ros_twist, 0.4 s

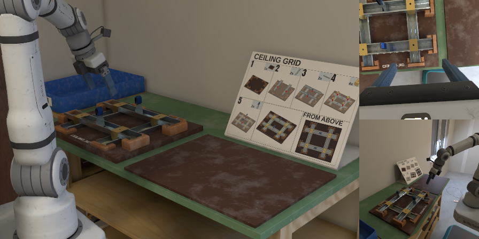R 377 255 1066, 37 4 -93, 11 -99 0, 100. Camera -336 -1066 1471, 57 75 -33, 79 -61 -3

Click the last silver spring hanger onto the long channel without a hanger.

twist: {linear: {x: -0.021, y: -0.015, z: 0.000}, angular: {x: 0.00, y: 0.00, z: 0.00}}
gripper: {position: 0.100}
